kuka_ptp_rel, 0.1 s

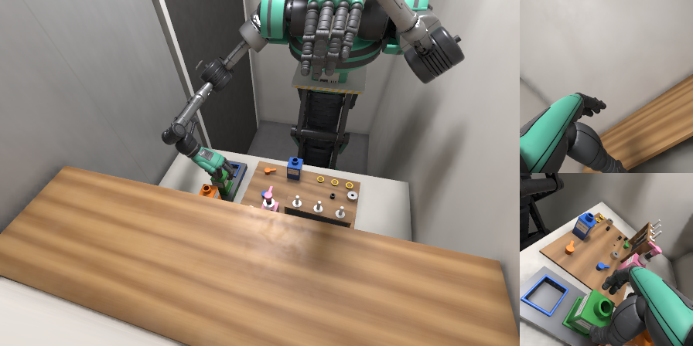R joints 38 43 -25 69 86 -93 -85, 482 -314 124, -2 0 -100, -1 100 0, 61, tips 15 9 124, 24 84 126, 6 84 125, -10 40 63, -21 39 57. L joints 96 8 -48 83 25 -96 46, 583 2 624, 49 0 -87, -87 0 -49, 96, tips 15 12 123, 21 -106 124, 4 -106 125, -13 -107 122, -28 -104 102. Torso joints 354. Base. Camera 980 46 855, -57 -23 -78, -28 96 -8

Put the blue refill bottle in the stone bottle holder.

R: PTP_REL {A1 -0.85, A2 0.82, A3 0.75, A4 4.28, A5 0.69, A6 -0.42, A7 3.40}
R: GRIP(63.4)
